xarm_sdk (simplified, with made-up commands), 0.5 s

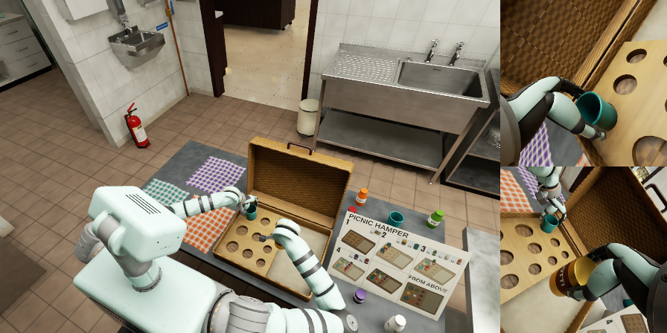R 418 -190 1031, 0 0 -100, 95 30 0, 48, tips 13 10 104, 18 70 105, 3 70 105. L 576 30 882, 0 -1 -100, -95 31 0, 72, tips 13 3 104, 18 -82 106, 4 -82 105. Base. Camera -109 -356 1944, 63 34 -70, 44 -90 -5
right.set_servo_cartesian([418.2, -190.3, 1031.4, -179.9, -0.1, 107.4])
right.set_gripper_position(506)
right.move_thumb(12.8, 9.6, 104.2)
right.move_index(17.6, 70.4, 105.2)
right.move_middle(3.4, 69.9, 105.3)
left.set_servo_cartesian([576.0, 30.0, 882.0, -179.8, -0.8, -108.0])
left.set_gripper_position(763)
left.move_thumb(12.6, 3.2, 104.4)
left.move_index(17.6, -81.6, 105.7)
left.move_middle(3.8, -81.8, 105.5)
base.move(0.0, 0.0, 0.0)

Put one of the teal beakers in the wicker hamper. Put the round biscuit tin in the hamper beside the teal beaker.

right.set_servo_cartesian([419.8, -183.3, 1029.8, -179.9, 0.0, 107.4])
right.set_gripper_position(348)
right.move_thumb(15.6, 44.5, 94.2)
right.move_index(17.6, 46.0, 100.3)
right.move_middle(4.3, 56.9, 102.3)
left.set_servo_cartesian([567.7, 38.7, 950.7, -179.8, -0.8, -108.0])
left.set_gripper_position(761)
left.move_thumb(12.4, 3.2, 104.4)
left.move_index(17.6, -82.1, 105.7)
left.move_middle(3.9, -81.6, 105.5)
